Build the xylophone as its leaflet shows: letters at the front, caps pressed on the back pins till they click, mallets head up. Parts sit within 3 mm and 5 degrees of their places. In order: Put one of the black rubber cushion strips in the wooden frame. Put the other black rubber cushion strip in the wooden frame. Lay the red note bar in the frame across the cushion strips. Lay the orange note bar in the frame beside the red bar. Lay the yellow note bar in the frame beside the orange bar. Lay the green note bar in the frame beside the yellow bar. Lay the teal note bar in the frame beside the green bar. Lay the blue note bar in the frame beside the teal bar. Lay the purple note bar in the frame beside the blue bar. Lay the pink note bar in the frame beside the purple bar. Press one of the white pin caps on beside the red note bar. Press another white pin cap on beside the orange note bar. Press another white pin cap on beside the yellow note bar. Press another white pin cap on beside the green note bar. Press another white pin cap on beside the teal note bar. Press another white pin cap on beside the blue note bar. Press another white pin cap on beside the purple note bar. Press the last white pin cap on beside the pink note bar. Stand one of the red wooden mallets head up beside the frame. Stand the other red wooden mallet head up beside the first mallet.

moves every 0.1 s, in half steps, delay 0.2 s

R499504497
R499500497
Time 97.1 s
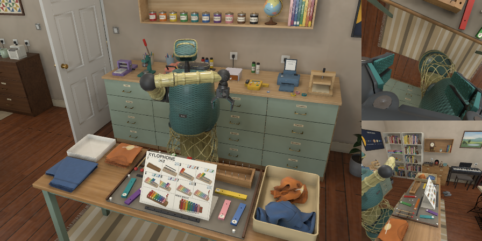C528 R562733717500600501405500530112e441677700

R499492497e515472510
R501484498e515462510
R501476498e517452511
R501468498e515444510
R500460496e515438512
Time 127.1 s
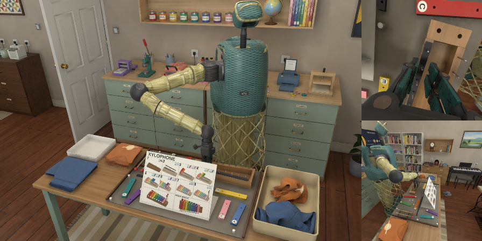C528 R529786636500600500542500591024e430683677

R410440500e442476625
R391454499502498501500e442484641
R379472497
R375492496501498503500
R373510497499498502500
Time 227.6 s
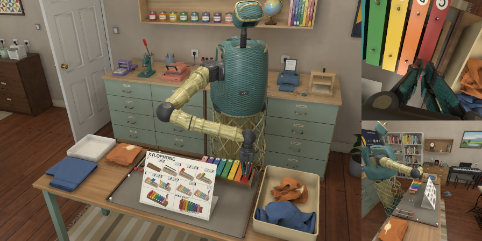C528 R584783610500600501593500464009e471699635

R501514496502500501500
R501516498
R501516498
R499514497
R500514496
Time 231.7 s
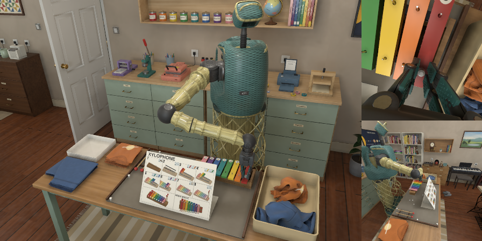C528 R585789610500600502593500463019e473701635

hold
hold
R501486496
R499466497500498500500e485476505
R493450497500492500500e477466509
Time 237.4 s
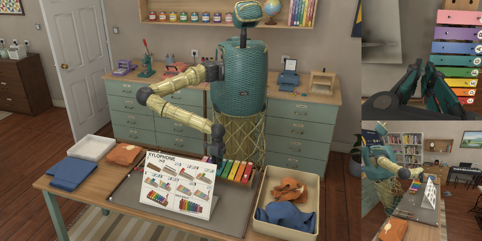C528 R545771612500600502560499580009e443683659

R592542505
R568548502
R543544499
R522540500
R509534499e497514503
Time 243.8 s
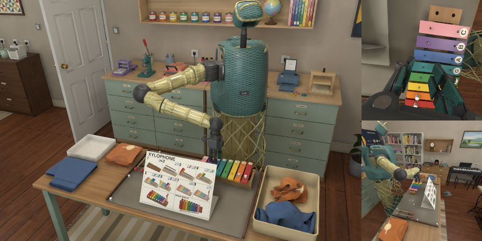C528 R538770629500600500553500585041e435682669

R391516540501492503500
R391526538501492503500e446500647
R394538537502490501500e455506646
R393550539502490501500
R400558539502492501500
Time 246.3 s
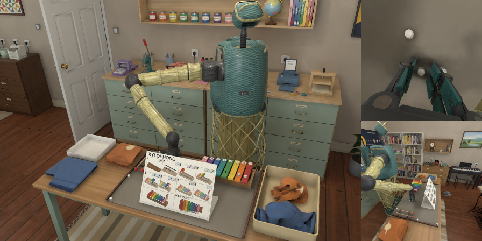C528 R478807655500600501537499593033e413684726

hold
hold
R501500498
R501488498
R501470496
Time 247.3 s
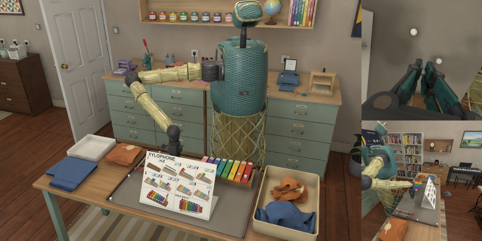C528 R481793653500600500537500593009e413682730

R587442462e507498460
R590448461
R589454463
R594456461
R596464462
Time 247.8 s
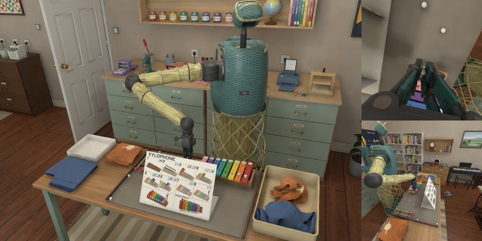C528 R503776644500600501537500593009e415681714

R599472459500502500500e533496414
R599480459
R601492459
R602500457501500498500
R600512457e557506412
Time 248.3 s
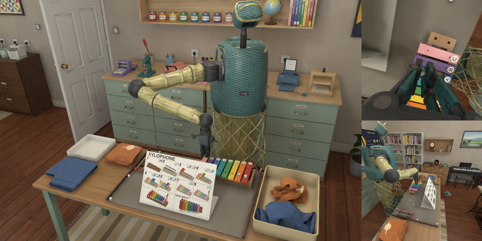C528 R530767633499600501537500593009e426680684

R600522457e562512415
R595536459e564518422
R588544461e562522432
R568548468
R547548477
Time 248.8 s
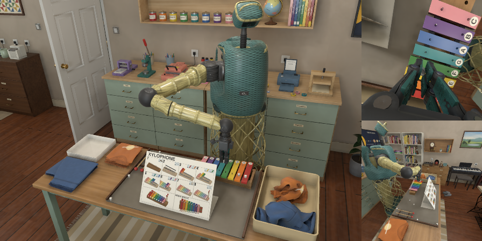C528 R556772622499600502537499593009e445683655

R526544488
R511536493
R504522495
R500510496
hold
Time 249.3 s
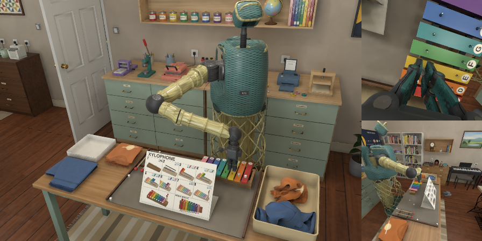C528 R566782618500600501537499593009e456690645

hold
R501504498
R501508498
R501512498
R501514498
R501516498
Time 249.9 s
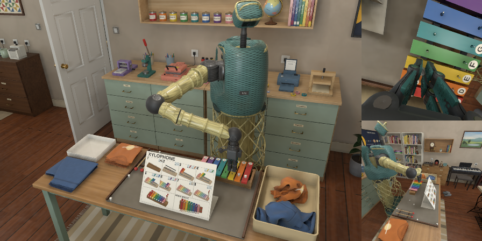C528 R566783618500600501537499593009e456690645

R501516498
R501514498
R501514498
R501514496
R501514496
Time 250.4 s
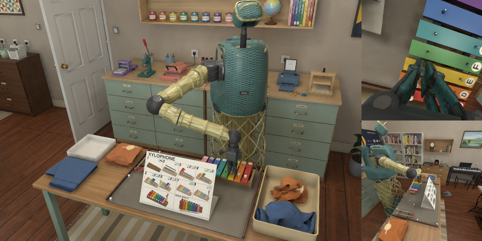C528 R566786618500600501537499593009e457691645

R501516498
R501516498e493506508
R501516498
R498516499
hold
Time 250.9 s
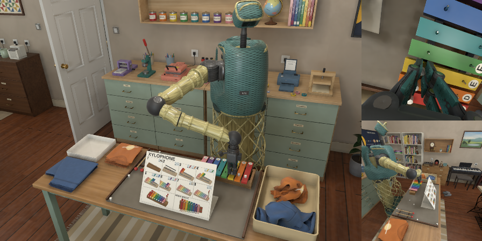C528 R566789618500600501537499593009e457693645

R499514497
R499510497
R499506497
R499504497
hold
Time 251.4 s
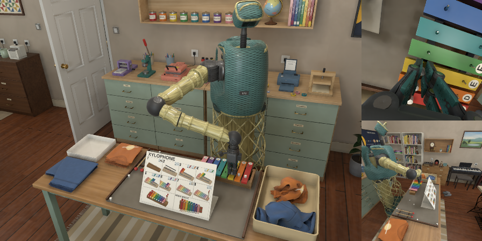C528 R566789618500600501537499593009e457694645

hold
R499504497499500502510
hold
R499504497502500501500
hold
R501494498
R503476499
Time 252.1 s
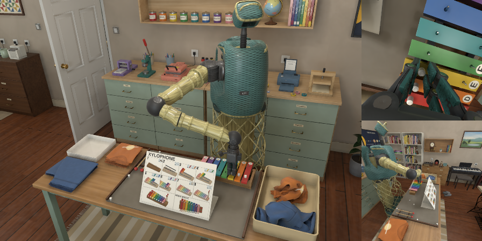C528 R566789618499600501537500593019e457693645

R493458502500500500522
R477446510
R450442524e441460553
R423448539e417464582
R402458550e404464607
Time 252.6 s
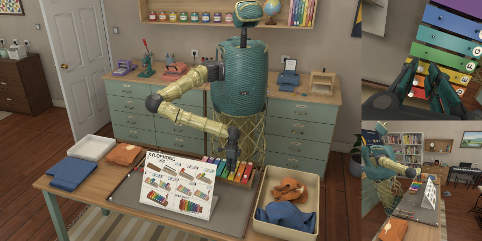C528 R563780619500600500537500593033e454688647

R391470555e404466622
R391484557e406476635
R389494556e415484645
R389508556e422494654
R391522557
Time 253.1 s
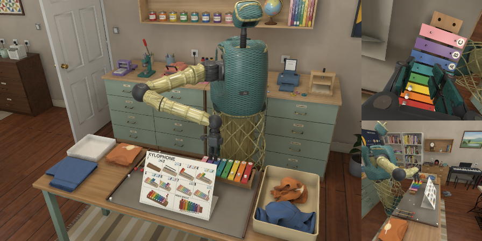C528 R538769633500600500537500593041e431681674

R393536558
R396546555
R400554554
R401558552
R404562549501498503500
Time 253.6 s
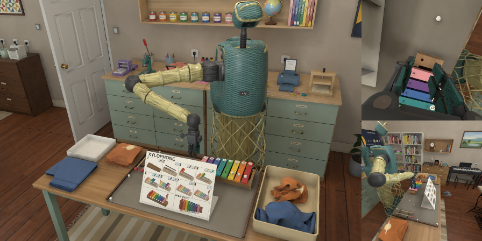C528 R508775649500600500537499593041e416681712

R409566547
R426562536
R450554524
R469548514
R482540508
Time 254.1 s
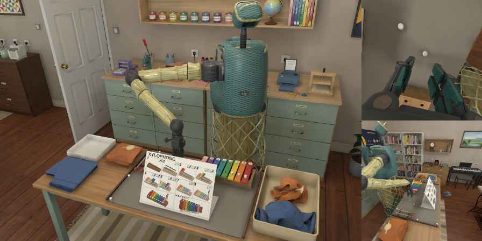C528 R483791663500600501537499593041e412682739

R493528502
R498514499
hold
hold
hold
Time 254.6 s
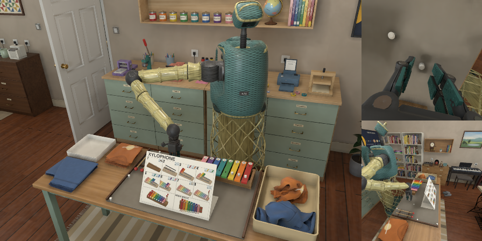C528 R479800665500600501537499593041e412683740

R501520498500500500492
R501536498
R501538498
R501532496
R503518499
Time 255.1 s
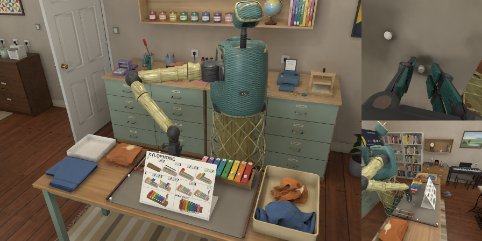C528 R478804666499600501537499593033e412683737

hold
R501502498
R499504497501500498467
hold
R501502498500500500500
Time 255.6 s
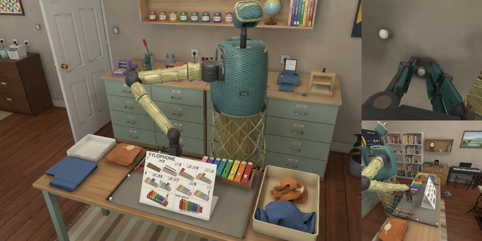C528 R479807666500600501537499593033e413684735

R501502498
R501500498
R501488498
R501472498
R506450496
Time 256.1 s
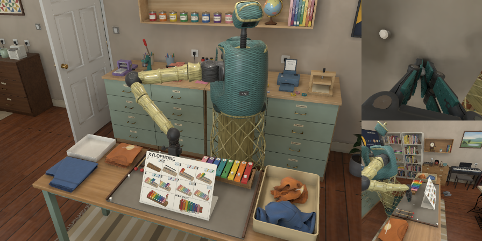C528 R479806666500600501537499593009e412684735

R519434490
R538430478
R560430467
R572436461
R576442458
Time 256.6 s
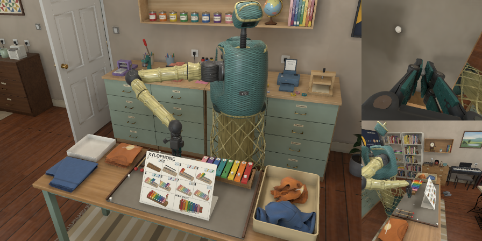C528 R484790663500600500537500593009e412682739

R581448456
R582452454e510496440
R584456455e512498434
R586462454e518496424
R588468450
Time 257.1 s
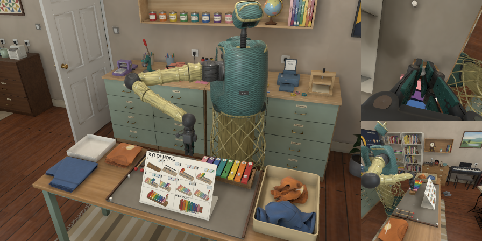C528 R506774651500600501537499593009e414680718

R590476449500502500500
R591488447
R593500447e544500406
R591512447e549510410
R588524448
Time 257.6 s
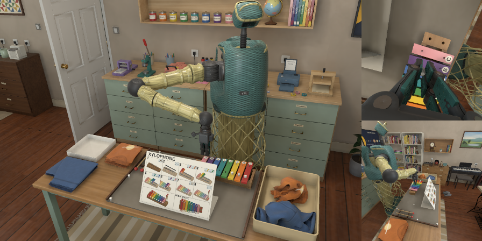C528 R530767638499600501538499593009e425679686

R585536451
R577544454
R558548464
R537544476e522520476
R518540486
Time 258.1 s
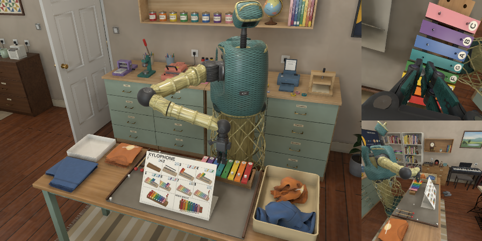C528 R553775625499600501537499593009e443683658

R509536493
R503524497
hold
hold
hold
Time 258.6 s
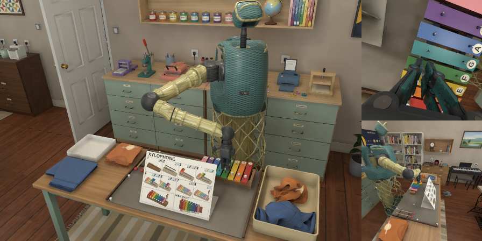C528 R557783622499600501537500593009e449689653

hold
R501506496
R501510496
R501514498
R501516498
R501516498
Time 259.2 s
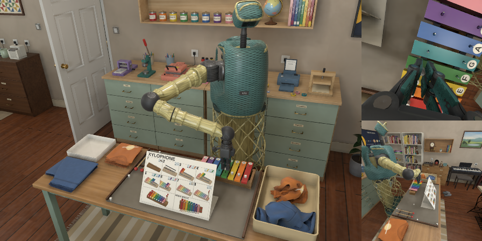C528 R557783622499600501537500593009e449689652

R501514498
R501514498
R501516498
R501516498
R499514497
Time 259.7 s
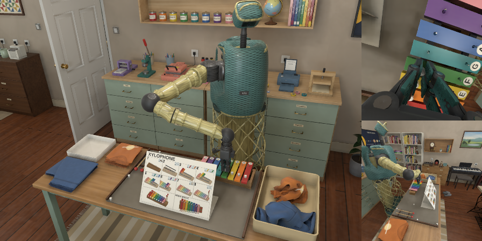C528 R557787623499600501537500593009e449690652

R499514497
R501516498
R501516498
R499516497
hold
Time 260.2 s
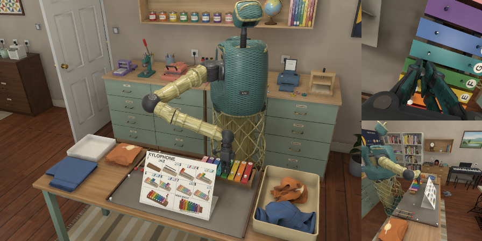C528 R557789623499600500537500593009e450691652

R499510497
R499506497
R499504497
hold
hold
R499504497500500500510
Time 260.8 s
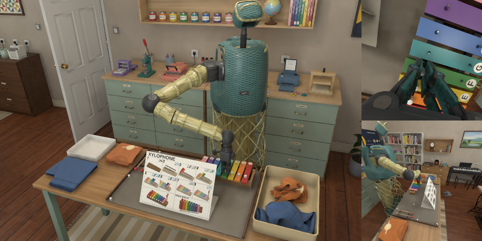C528 R557789622500600501537499593009e450691652

hold
hold
hold
R503498499e487496512
R501484498
R494470500502500501522
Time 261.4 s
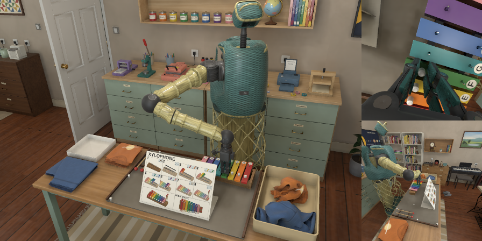C528 R556789622500600501537499593019e449691652

R471466504
R444470513500500500500
R412478522e422470592
R391486529e410480620
R381492532
